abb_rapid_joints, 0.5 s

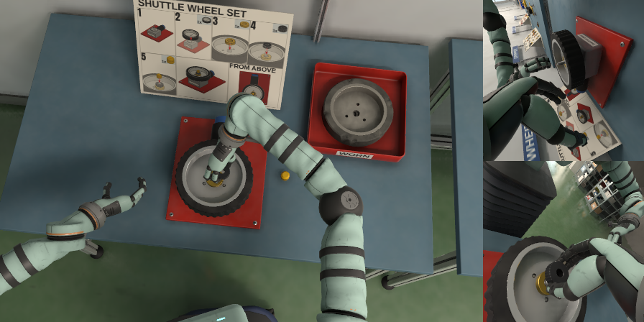R joints 86 31 -58 62 152 -114 -45, 517 -35 170, 0 0 -100, -67 75 0, 30, tips 13 18 104, 21 61 105, 5 60 105. L joints 47 85 -47 131 55 -28 -20, 493 200 182, 82 0 -57, 0 100 0, 64, tips 13 -1 104, 17 -78 105, 4 -77 105. Torso joints 236. Base. Camera 142 -63 1324, 33 -2 -95, -7 -100 0
T_ROB_R: MoveAbsJ [85.6,31.1,-58.5,62.0,152.3,-114.1,-45.0], vmax, fine, tool0;
T_ROB_R: g_MoveTo 30.0;
T_ROB_R: Set_thumb [13.0,18.0,104.3];
T_ROB_R: Set_index [21.1,61.2,105.2];
T_ROB_R: Set_middle [5.0,60.0,104.9];
T_ROB_L: MoveAbsJ [47.3,85.1,-47.5,131.0,55.0,-28.1,-20.4], vmax, fine, tool0;
T_ROB_L: g_MoveTo 63.5;
T_ROB_L: Set_thumb [12.6,-1.3,104.2];
T_ROB_L: Set_index [17.5,-77.6,105.3];
T_ROB_L: Set_middle [3.5,-77.3,105.5];
Set_torso [236.1];
Set_base [0.0,0.0,0.0];

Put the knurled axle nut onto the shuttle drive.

T_ROB_R: MoveAbsJ [87.1,25.3,-59.0,54.4,152.6,-117.7,-49.5], vmax, fine, tool0;
T_ROB_R: g_MoveTo 15.3;
T_ROB_R: Set_thumb [15.0,39.1,98.3];
T_ROB_R: Set_index [19.2,49.8,102.5];
T_ROB_R: Set_middle [4.9,50.3,101.2];
T_ROB_L: MoveAbsJ [47.3,85.1,-47.5,131.1,55.0,-28.0,-20.5], vmax, fine, tool0;
T_ROB_L: g_MoveTo 63.8;
T_ROB_L: Set_thumb [12.7,-1.1,104.1];
T_ROB_L: Set_index [17.4,-78.0,105.2];
T_ROB_L: Set_middle [3.6,-77.5,105.5];
Set_base [0.1,0.1,0.0];
